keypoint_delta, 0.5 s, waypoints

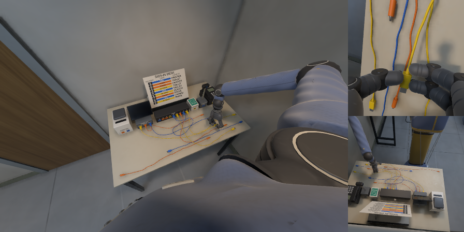R 367 884 570, 15 98 -16, -54 21 81, 8, tips 0 -15 158, 15 14 160, -15 16 161. Base. Camera 937, 0 79 61, 100 0 0

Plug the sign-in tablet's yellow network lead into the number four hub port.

R477475500502502514507499499t500513492i500490495m500487493 B500500499
